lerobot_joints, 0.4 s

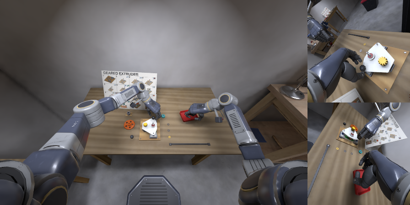R joints 60 42 -63 80 72 -85 -67, 481 -250 127, 0 1 -100, 33 94 1, 11, tips 17 28 106, 17 66 108, 7 44 74, -10 40 66, -22 39 60. L joints 5 66 -85 33 111 -76 -101, 526 2 84, 0 0 -100, 50 87 0, 33, tips 15 -23 124, 24 -71 126, 6 -71 126, -10 -40 67, -21 -39 60. Torso joints 717. Base. Head 0 50. Camera 112 -1 734, 64 0 -77, 0 -100 0
{"right_j1.pos": 60.3, "right_j2.pos": 42.4, "right_j3.pos": -63.3, "right_j4.pos": 79.7, "right_j5.pos": 72.0, "right_j6.pos": -84.6, "right_j7.pos": -66.6, "right_grip.pos": 12, "right_thumb_x.pos": 17.3, "right_thumb_y.pos": 28.1, "right_thumb_z.pos": 106.4, "right_index_x.pos": 17.4, "right_index_y.pos": 65.5, "right_index_z.pos": 107.7, "right_middle_x.pos": 6.6, "right_middle_y.pos": 43.6, "right_middle_z.pos": 74.0, "right_ring_x.pos": -10.2, "right_ring_y.pos": 40.2, "right_ring_z.pos": 66.0, "right_little_x.pos": -21.7, "right_little_y.pos": 39.1, "right_little_z.pos": 59.6, "left_j1.pos": 5.0, "left_j2.pos": 66.1, "left_j3.pos": -84.7, "left_j4.pos": 33.2, "left_j5.pos": 110.6, "left_j6.pos": -76.3, "left_j7.pos": -100.8, "left_grip.pos": 35, "left_thumb_x.pos": 15.0, "left_thumb_y.pos": -22.6, "left_thumb_z.pos": 124.4, "left_index_x.pos": 23.9, "left_index_y.pos": -71.1, "left_index_z.pos": 125.6, "left_middle_x.pos": 6.0, "left_middle_y.pos": -71.1, "left_middle_z.pos": 125.5, "left_ring_x.pos": -9.7, "left_ring_y.pos": -39.9, "left_ring_z.pos": 66.5, "left_little_x.pos": -21.2, "left_little_y.pos": -38.5, "left_little_z.pos": 59.7, "t1.pos": 716.8, "forward.pos": 0.0, "left.pos": 0.0, "turn_left.pos": 0.0, "pan.pos": 0.0, "tilt.pos": 50.0}

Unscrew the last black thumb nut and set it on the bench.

{"right_j1.pos": 60.3, "right_j2.pos": 42.4, "right_j3.pos": -63.3, "right_j4.pos": 79.7, "right_j5.pos": 72.0, "right_j6.pos": -84.6, "right_j7.pos": -66.6, "right_grip.pos": 12, "right_thumb_x.pos": 17.1, "right_thumb_y.pos": 28.3, "right_thumb_z.pos": 106.6, "right_index_x.pos": 17.4, "right_index_y.pos": 65.8, "right_index_z.pos": 107.5, "right_middle_x.pos": 6.6, "right_middle_y.pos": 43.6, "right_middle_z.pos": 74.2, "right_ring_x.pos": -10.2, "right_ring_y.pos": 40.3, "right_ring_z.pos": 66.0, "right_little_x.pos": -21.5, "right_little_y.pos": 39.1, "right_little_z.pos": 59.7, "left_j1.pos": 3.7, "left_j2.pos": 64.8, "left_j3.pos": -84.2, "left_j4.pos": 30.4, "left_j5.pos": 110.2, "left_j6.pos": -75.6, "left_j7.pos": -102.5, "left_grip.pos": 35, "left_thumb_x.pos": 15.2, "left_thumb_y.pos": -23.0, "left_thumb_z.pos": 124.5, "left_index_x.pos": 23.9, "left_index_y.pos": -71.2, "left_index_z.pos": 125.6, "left_middle_x.pos": 6.0, "left_middle_y.pos": -70.4, "left_middle_z.pos": 125.1, "left_ring_x.pos": -9.7, "left_ring_y.pos": -40.0, "left_ring_z.pos": 66.8, "left_little_x.pos": -21.0, "left_little_y.pos": -38.4, "left_little_z.pos": 59.6, "t1.pos": 716.9, "forward.pos": -0.1, "left.pos": -0.2, "turn_left.pos": 0.0, "pan.pos": 0.0, "tilt.pos": 50.0}
